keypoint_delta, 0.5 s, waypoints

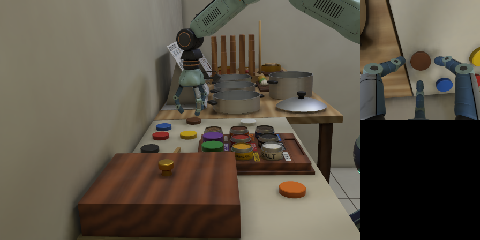R 30 317 1261, 0 100 0, -68 -1 -73, 69, tips 0 -43 146, 37 21 146, -37 21 147. Base. Camera 367, -2 27 96, 100 6 0

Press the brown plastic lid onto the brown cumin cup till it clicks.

R500506499497499497503499504t500500500i500500500m500500500 B500500500
